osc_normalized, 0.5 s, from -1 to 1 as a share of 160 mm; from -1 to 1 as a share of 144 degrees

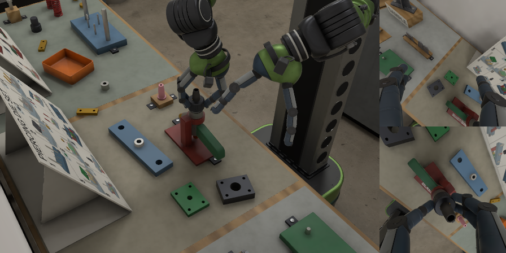R 578 170 138, 19 -13 -97, 80 -55 23, 31, tips 0 -23 144, 12 24 146, -12 25 146. L 612 391 252, 61 20 -77, 51 -84 19, 126, tips 0 75 145, 12 -74 147, -12 -74 147. Base. Camera 1070 818 823, -43 -59 -69, -81 59 0

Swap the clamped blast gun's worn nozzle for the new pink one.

[0.001, -0.015, 0.001, 0.002, 0.000, 0.388, 0.74, 0.000, 0.000, 0.000, 0.000, 0.000, 0.000, 0.000, 0.000, 0.000, 0.000, 0.000, 0.000, 0.000, 0.000, 0.000, -1.00, 0.000, 0.000, 0.000, 0.000, 0.000, 0.000, 0.000, 0.000, 0.000, 0.000, 0.000, 0.000]
